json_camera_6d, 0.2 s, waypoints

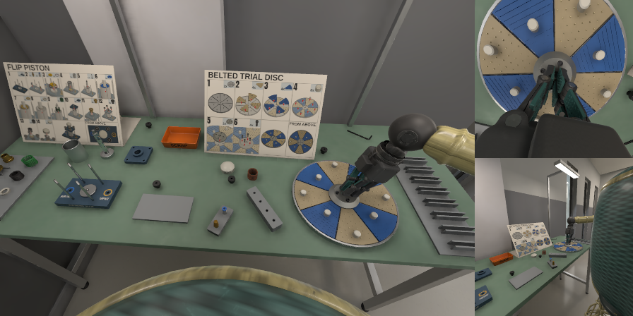R 346 96 662, -23 67 70, -2 -73 69, 8. Base. Head 17 47. Camera 607, 0 -69 -73
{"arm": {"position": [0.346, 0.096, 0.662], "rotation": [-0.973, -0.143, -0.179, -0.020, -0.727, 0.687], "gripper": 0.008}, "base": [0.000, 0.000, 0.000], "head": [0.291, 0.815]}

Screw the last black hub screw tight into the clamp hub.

{"arm": {"position": [0.348, 0.092, 0.666], "rotation": [-0.902, -0.421, 0.094, 0.380, -0.673, 0.634], "gripper": 0.000}, "base": [0.000, 0.000, 0.000], "head": [0.275, 0.813]}
